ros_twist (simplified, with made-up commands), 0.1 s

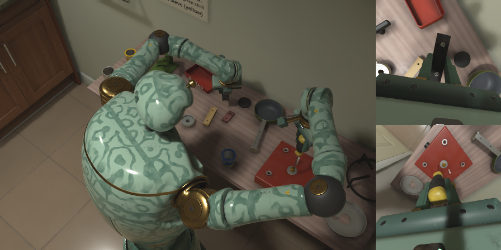R 466 -218 274, 1 0 -100, 24 97 0, 28. L 501 215 106, 19 32 -93, 85 -53 -1, 25. Base. Camera -176 -598 1308, 31 51 -81, 83 -56 -4

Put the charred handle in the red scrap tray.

right_twist: {linear: {x: 0.000, y: 0.000, z: 0.000}, angular: {x: 0.00, y: 0.00, z: 0.00}}
right_gripper: {position: 0.000}
left_twist: {linear: {x: 0.014, y: 0.239, z: 0.009}, angular: {x: 0.00, y: 0.04, z: 0.40}}
left_gripper: {position: 0.000}
cmd_vel: {linear: {x: 0.000, y: 0.000}, angular: {z: 0.00}}
